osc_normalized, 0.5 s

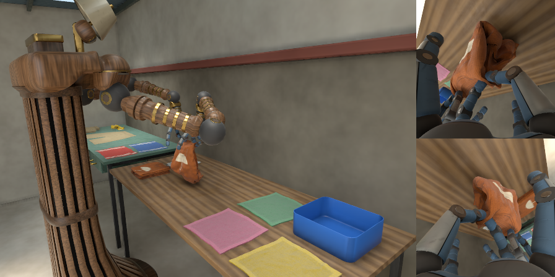R 565 -160 269, 2 34 -94, 4 94 34, 1, tips 0 -12 174, 116 0 177, 0 9 173, -116 0 177. L 573 -28 267, -1 -34 -94, 4 94 -34, 1, tips 0 12 174, 116 0 177, 0 -9 173, -115 0 177. Base. Camera -379 -1419 649, 62 75 -22, 77 -64 -4

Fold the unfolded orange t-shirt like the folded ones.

[-0.361, 0.018, -0.380, 0.000, 0.000, 0.000, 1.00, 0.000, 0.000, 0.000, 0.000, 0.000, 0.000, 0.000, 0.000, 0.000, 0.000, 0.000, 0.000, -0.360, 0.016, -0.379, 0.000, 0.000, 0.000, 1.00, 0.000, 0.000, 0.000, 0.000, 0.000, 0.000, 0.000, 0.000, 0.000, 0.000, 0.000, 0.000, 0.000, 0.000, 0.000]
